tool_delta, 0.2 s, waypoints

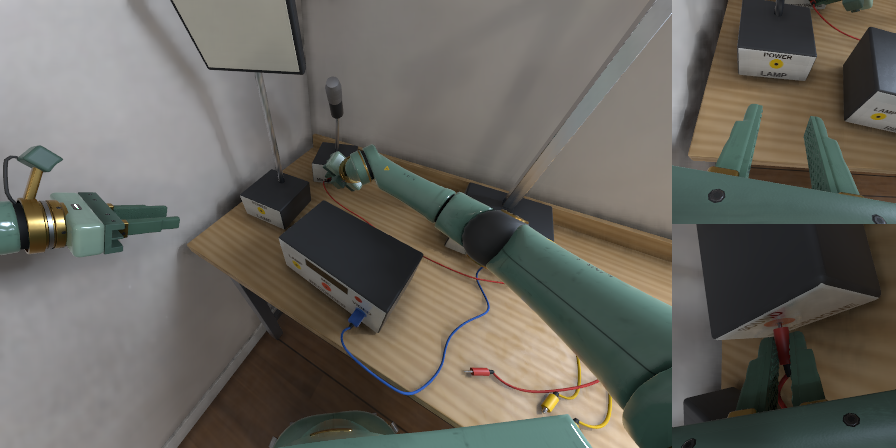R -14 428 584, -42 63 65, 75 65 -15, 11. L -307 294 282, 50 57 65, 79 -1 -61, 36. Base. Head -5 48. Camera 479, 0 74 67, 100 0 0

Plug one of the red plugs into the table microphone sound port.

R504501502500502500489 L500499501500500500500 B500500500
